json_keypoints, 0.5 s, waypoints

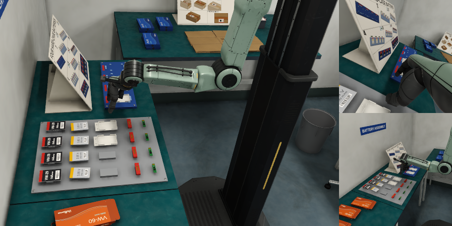R 534 -151 63, 25 -1 -97, -1 -100 1, 41, tips 19 14 149, 19 97 150, 8 52 89, -13 48 79. Base. Camera 628 1054 911, -23 -77 -59, -97 21 9
{"arm": {"points": [503.9, -149.4, 179.3, 533.9, -120.0, 62.9, 533.1, -181.2, 63.3], "thumb": [19.4, 14.5, 148.6], "index": [19.0, 97.2, 150.0], "middle": [7.7, 52.5, 89.4], "ring": [-13.5, 48.0, 79.4]}, "base": [0.0, 0.0, 0.000]}

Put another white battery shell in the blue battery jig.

{"arm": {"points": [541.4, 15.0, 166.4, 572.4, 45.6, 50.4, 572.4, -15.7, 50.4], "thumb": [19.3, 14.6, 148.6], "index": [19.0, 97.0, 149.9], "middle": [7.7, 52.6, 88.9], "ring": [-13.5, 48.1, 79.0]}}
